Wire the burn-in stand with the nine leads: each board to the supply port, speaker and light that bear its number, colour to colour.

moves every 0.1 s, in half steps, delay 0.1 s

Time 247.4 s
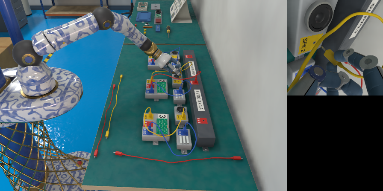C537 R547671530577559475556419483017t500528601i511500645m489500645e454584500

hold
R495508498500500496500
R489516496
R492516497500500496500
R499512498499500498500
R500512500
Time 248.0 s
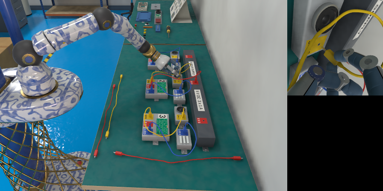C537 R545674530578557475554418483017t500528601i511500645m489500645e454585501

R500512500
R498516501
R498518501
R498516501
hold
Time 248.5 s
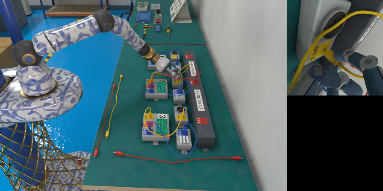C537 R545678530578556474554417483017t500528601i511501645m489500645e454588502

hold
hold
Rt500500501i509505499m491505499
hold
Rt500500501i510505498m490505498
Ri512507500m488507500
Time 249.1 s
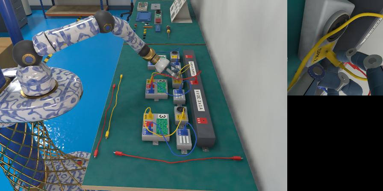C537 R545679530578557474554418483026t500528602i517505644m483504644e454589502

Ri504505502m496506502
Rt500500499i500504503m500504503
Ri497502503m504502503
Ri497501501
hold
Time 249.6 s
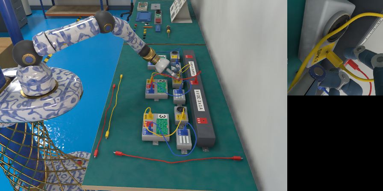C537 R545678530578557474554418483035t500528601i522511646m478511646e454588502

Rt500500501
Ri499500500
hold
R499496498
R496484500501500502500
R492476502502500504500
R494482501502500504500
